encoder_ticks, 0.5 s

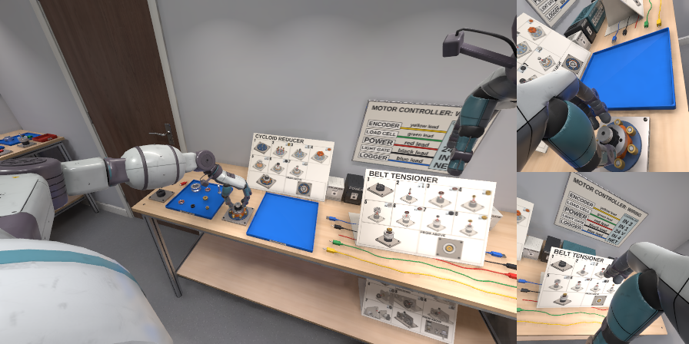R joints 99 21 -50 106 51 -115 60, 694 0 483, 0 0 -100, 100 0 0, 119, tips 21 -13 152, 30 130 154, 6 130 155. L joints 31 82 -28 92 106 -43 -41, 613 588 73, 3 -2 -100, -83 55 -3, 36, tips 22 -30 153, 34 -86 155, 9 -86 154. Torso joints 518. Camera 155 59 664, 64 56 -53, 66 -75 0
3170,2293,1484,3254,2627,738,2729,119,21,-13,152,30,130,154,6,130,155,2399,2976,1731,3093,3255,1554,1581,36,22,-30,153,34,-86,155,9,-86,154,518

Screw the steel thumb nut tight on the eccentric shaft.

3169,2293,1484,3255,2627,738,2729,119,21,-13,152,30,130,154,6,130,155,2405,3002,1744,3112,3267,1540,1599,56,22,-18,153,34,-98,155,9,-98,154,518
